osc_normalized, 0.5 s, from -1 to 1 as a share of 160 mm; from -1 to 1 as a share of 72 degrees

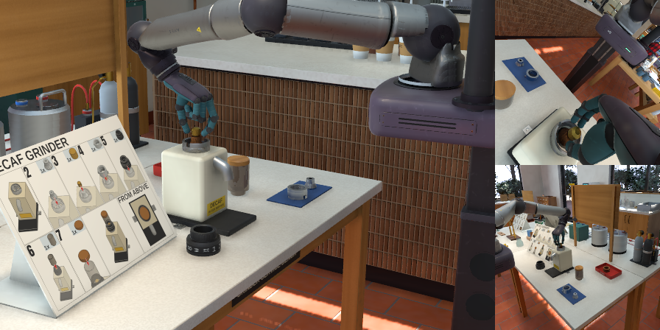R 569 73 219, 0 -2 -100, -99 -15 0, 29, tips 15 25 124, 24 69 125, 6 69 126, -10 40 66, -21 39 59. Base. Camera -216 1616 675, 37 -88 -30, -92 -39 1

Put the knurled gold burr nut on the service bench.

[-0.004, 0.004, -0.002, 0.000, -0.003, -0.796, 0.39, 0.000, 0.000, 0.000, 0.000, 0.000, 0.000, 0.000, 0.000, 0.000, 0.000, 0.000, 0.000, 0.000, 0.000, 0.000, 0.000, 0.000, 0.000]
